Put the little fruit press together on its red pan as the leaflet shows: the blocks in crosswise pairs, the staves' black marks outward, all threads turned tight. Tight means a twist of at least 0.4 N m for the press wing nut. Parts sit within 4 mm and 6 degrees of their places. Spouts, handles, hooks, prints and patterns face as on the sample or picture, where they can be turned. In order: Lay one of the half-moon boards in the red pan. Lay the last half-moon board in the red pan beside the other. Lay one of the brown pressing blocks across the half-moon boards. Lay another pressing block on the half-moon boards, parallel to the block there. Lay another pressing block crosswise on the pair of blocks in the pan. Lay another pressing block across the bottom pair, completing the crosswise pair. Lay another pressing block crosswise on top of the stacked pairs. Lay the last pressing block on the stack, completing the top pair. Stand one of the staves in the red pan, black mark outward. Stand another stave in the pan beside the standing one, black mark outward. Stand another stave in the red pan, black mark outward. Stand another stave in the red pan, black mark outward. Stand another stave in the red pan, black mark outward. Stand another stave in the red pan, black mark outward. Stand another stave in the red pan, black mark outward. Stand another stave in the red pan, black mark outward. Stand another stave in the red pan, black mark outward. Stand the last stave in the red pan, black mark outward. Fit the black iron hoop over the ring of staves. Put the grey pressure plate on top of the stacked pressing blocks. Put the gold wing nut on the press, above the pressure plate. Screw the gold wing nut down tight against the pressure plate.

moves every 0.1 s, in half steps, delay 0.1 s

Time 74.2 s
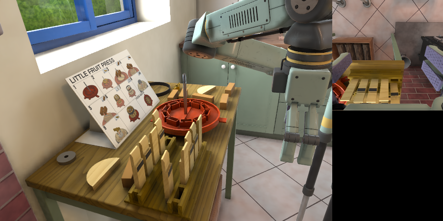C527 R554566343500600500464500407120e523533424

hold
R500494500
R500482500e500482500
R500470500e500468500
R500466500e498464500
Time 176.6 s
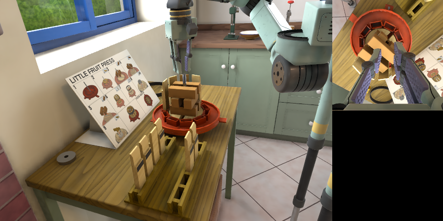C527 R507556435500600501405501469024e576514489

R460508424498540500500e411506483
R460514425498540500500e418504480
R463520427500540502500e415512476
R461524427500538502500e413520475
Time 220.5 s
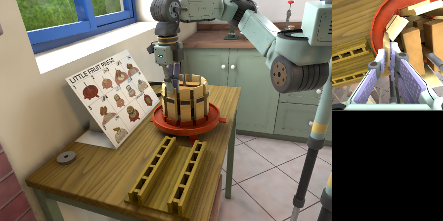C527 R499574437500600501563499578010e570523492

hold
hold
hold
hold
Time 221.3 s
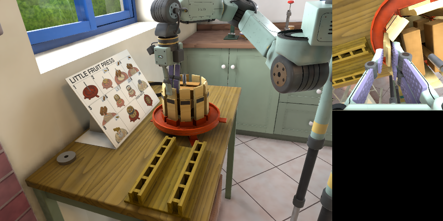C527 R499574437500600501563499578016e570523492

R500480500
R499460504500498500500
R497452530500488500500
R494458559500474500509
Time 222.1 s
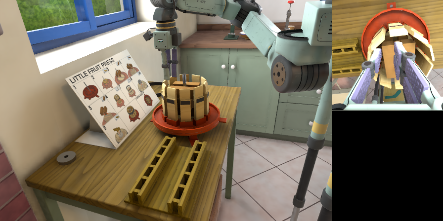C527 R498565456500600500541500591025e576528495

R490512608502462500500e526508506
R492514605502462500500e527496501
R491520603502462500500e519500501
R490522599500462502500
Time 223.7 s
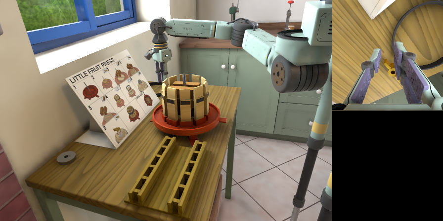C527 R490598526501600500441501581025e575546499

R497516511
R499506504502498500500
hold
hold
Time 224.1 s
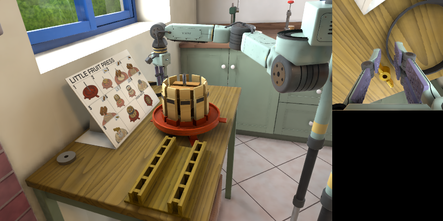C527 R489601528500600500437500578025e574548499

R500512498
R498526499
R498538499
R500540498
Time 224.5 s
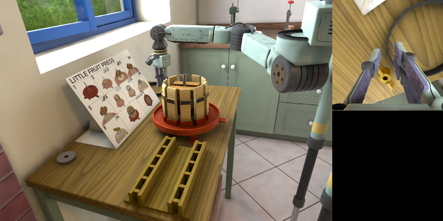C527 R489605528500600500438500578025e574550499

R500534500
R500524500500500500476
R500516500
hold
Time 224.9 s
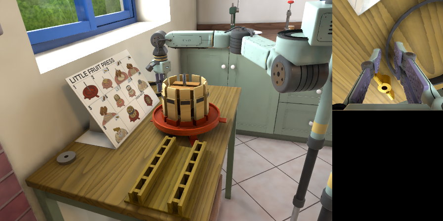C527 R489611528500600500438500578021e575552500

R500504500
R500500500
hold
hold
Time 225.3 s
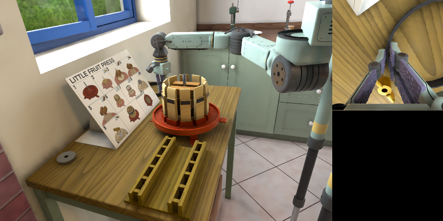C527 R489612528500600500437500578007e575553500

R500480500500498500500
R502456500
R503422497500496500500
R509400494500494500500
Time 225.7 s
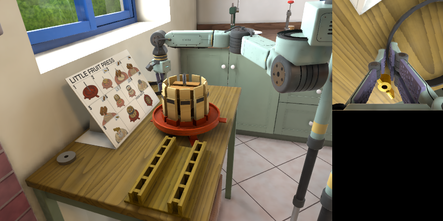C527 R489606528501600499437501577007e574549499

R516390490502492500500
R525394483502490500500
R537398474500488498500
R549408467500488498500
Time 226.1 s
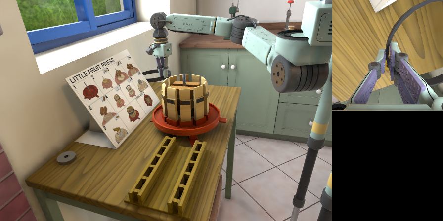C527 R493585525502600499432502573006e578538498

R563420457500488498500e563444490
R573434448500488498500e575446487
R575446439497486497500e577456485
R573454432497486497500
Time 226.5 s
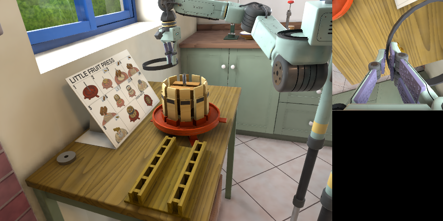C527 R506569516504600499426504567006e592527496

R565460424497486497500
R558462413497486497500
R548466405497486497500
R539468401497486497500
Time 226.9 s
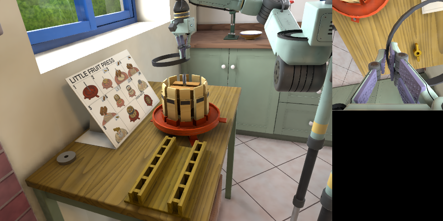C527 R519561500507600498419507558006e603523493

R529470396497486497500
R522472393497486497500
R516478393497486497500e496494499
R514482391496486499500e486500503
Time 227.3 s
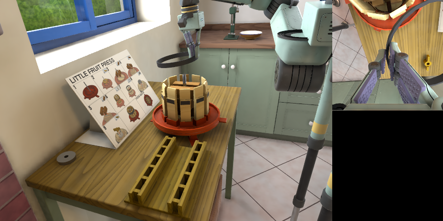C527 R525556478510599497414510550006e605519491

R511486390496486499500e479502505
R512490394496488499500
R512500400496488499500
R509510415496488499500
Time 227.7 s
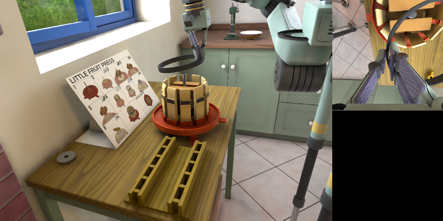C527 R528553456512599496410513541006e601518491

R507514438496492499500
R502514460498496500500
R501508481
hold
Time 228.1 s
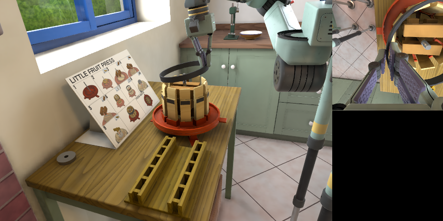C527 R529556445514599495408515536006e598517491

hold
hold
R498508500503498505500
R500520500504498507500
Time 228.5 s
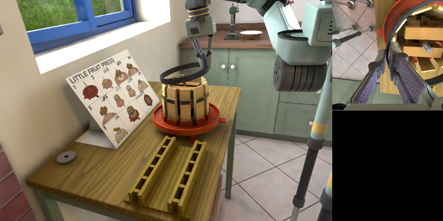C527 R530557445514599495408515536006e598517491

R500524500503500505500
R500524500
R500522500
R500522500
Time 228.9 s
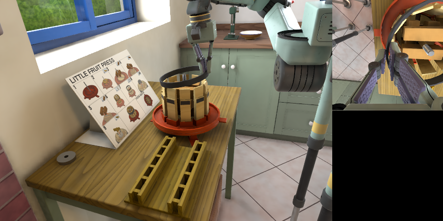C527 R529562445512599497407512536006e599520492

R500522500
R500520500
R500516500e504502501
R500512500e504500499
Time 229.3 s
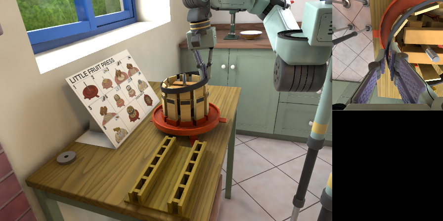C527 R530567445512599497407512536006e599521493

R500506500e504500499
R500504500500500502510e502502500
R500502500500500500507
hold
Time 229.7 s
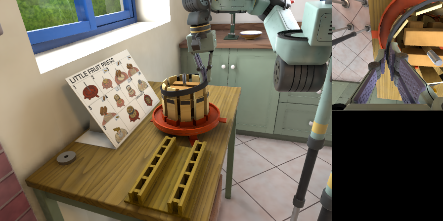C527 R529568445511599497407511536011e599521493

hold
hold
hold
hold
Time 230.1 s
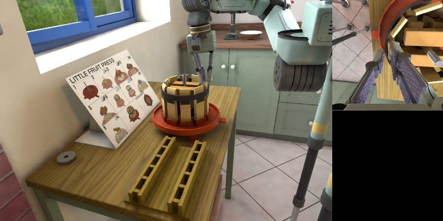C527 R529568445511599497407512536014e599521493

hold
hold
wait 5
R500484500500504500500
R497470497500512502500
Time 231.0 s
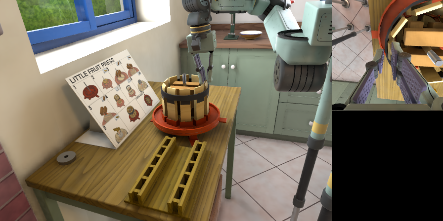C527 R529568445511599497407512536014e599521492

R491472488503524503500e493476489
R484482479505532503500e477488498
R479492474504536501500e472486497
R477498473504538501500e468490498
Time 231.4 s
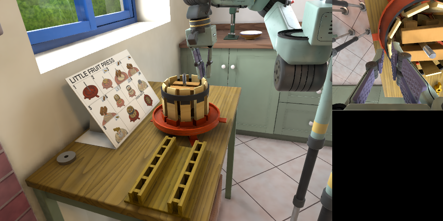C527 R527563442509600498415509552014e596517491

R478500471505540503500e467494498
R478502469503540503500e462502504
R476504469503540503500e461500502
R476506469503538503500e459504502
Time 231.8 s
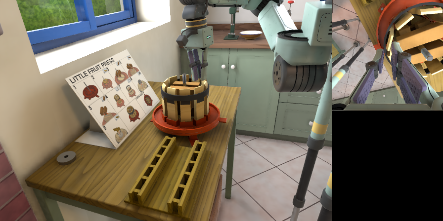C527 R522563436507600498434506574014e588516491

R476506471503538503500e461504500
R476506471503540503500e459506502
R479506472503540503500e459506500
R479510472501540504500e461510502
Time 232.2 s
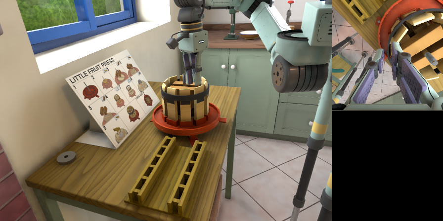C527 R518565430504600499457503590014e579517491

R480516476501540506500e465512501
R482520480501538504500e468516502
R486530485501536504500e470524505
R489536490501532504500e483518504
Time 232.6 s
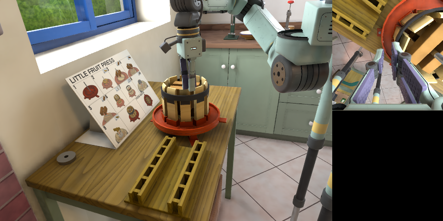C527 R514568425501600500483501599014e572520492

R495536497500520502500
R498532500
R500520502
R499508504
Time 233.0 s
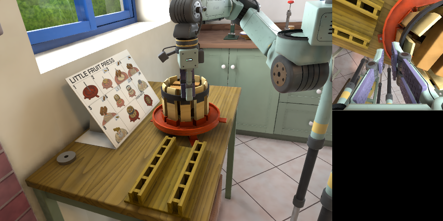C527 R513575424500600500495500600014e571522492

R500500506500500502500
R500498506
hold
R499500504
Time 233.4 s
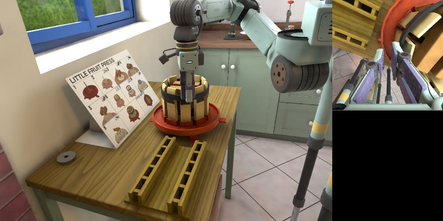C527 R512576425500600500495500600014e572523493

R500500500
R501500498
R501500496
hold
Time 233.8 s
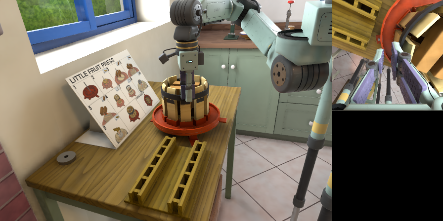C527 R513576425500600500495500600014e572523493

hold
hold
R500478500
R498458499500498500500
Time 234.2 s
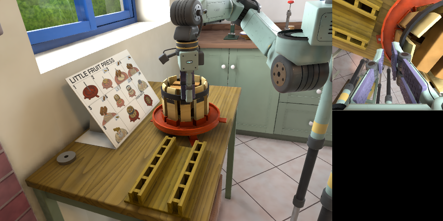C527 R513574425500600500495500600014e572522492

R484450496500488500500
R467458494502476500540
R450476490502466500540
R441494486502462501540
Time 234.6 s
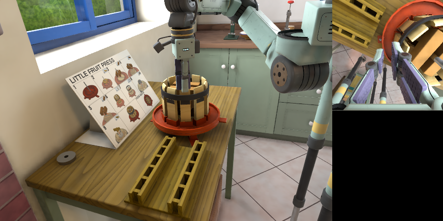C527 R506566424500600501481499598019e566520490

R434506486502460501540
R433508486502462501540
R433510486502462501539
R431510487502460501500
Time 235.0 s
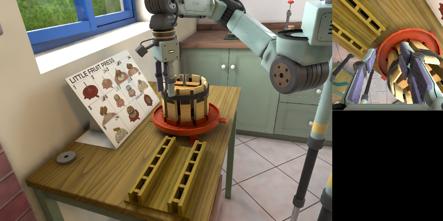C527 R493567421499600502454498589053e552523486

R433510486500460502500
R433510486501462504500
R433512486503462503500
R433512486502462501500
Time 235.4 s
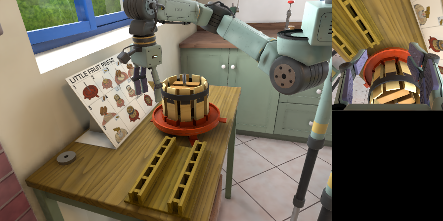C527 R479569418498600503431496573075e541526481

R433514486502460501500
R433514486502460501500
R433516488505460503500
R435518488503462503500
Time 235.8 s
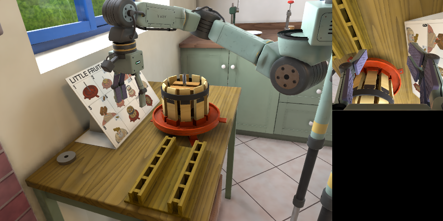C527 R465572415497600504413495550075e530530474

R437520489502462501500
R437520489502462501500
R435522490504460501500
R438522491504462501500
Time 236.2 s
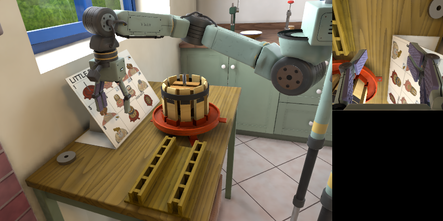C527 R451576413496600505403495524075e522533467

R440524491504462501500
R440526491502462501500
R440530491502460501500
R440530493504460501500
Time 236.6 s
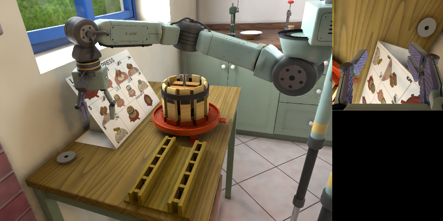C527 R439582411495600506400495496075e515537459

R442532492504462501500
R442532492504462501500
R443534494504462501500
R443536494504462501500
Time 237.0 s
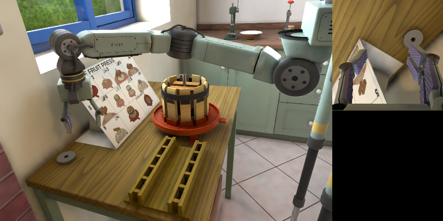C527 R427589409494600507405496469075e508540450

R443538494504460501500
R445538495504462501500
R445542495504462501500
R448542497504462499500
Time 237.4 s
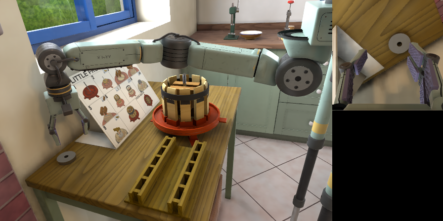C527 R415597408492599508417498444075e503545438

R458534496504470499500
R472522497504480501500
R485512498
R494504501500496502500
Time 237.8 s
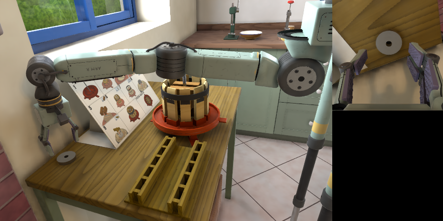C527 R409602408492599509427500431075e500548429

hold
hold
R501512498
R501526498
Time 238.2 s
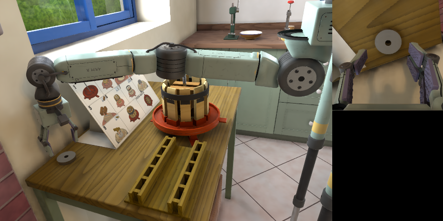C527 R409603408491599509428500431075e500548430

R501540498
R500542498
R500534498
R500524500500500500460
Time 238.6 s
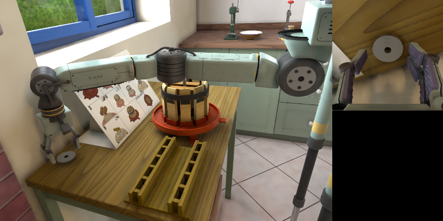C527 R409611407491599509428500431075e500552430

R500516500500500500460
R500508502500500500460
R500504500500500500460
R500500500500500500460
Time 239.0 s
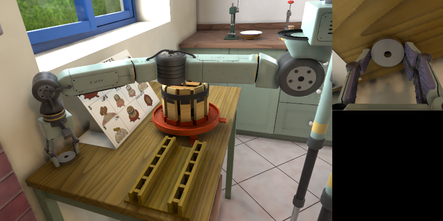C527 R409613407491599509428500431058e500553431

R500500500500500500490
R500500500500500500490
R500500500500500500490
hold
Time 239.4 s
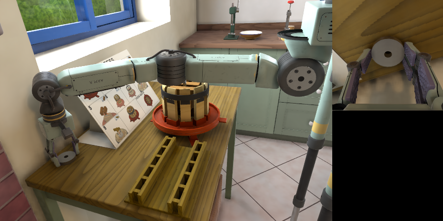C527 R409613407492599509428500431058e500553430

hold
R506480499
R514458498
R535432499
R559418497
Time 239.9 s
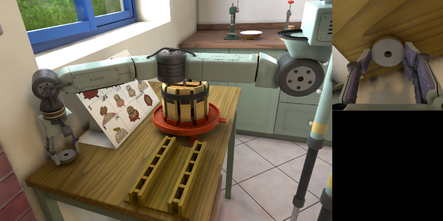C527 R411608407491599509428500431058e502549435

R574414500
R583418502
R585426509
R591428516e545470571
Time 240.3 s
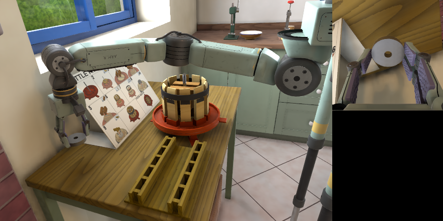C527 R426591407491599509428500431058e509540451

R592432522e548472568
R591438526
R591444533
R595448540
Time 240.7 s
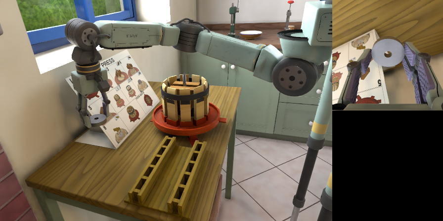C527 R445578412491599509428500431058e520534466

R594452544
R592458547
R594460552
R592464555e586474554
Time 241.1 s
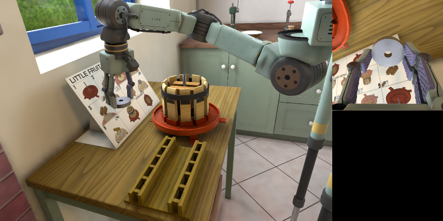C527 R464569421491599509428499431058e536530479

R591468557e597464549
R593468559e601474547
R594470561e598492543
R591470559
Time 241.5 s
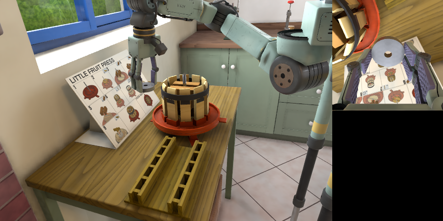C527 R484563433491599509428499431058e556525488

R592470561e609488530
R591472557e615480520
R586480554e607492516
R572490548e586510513
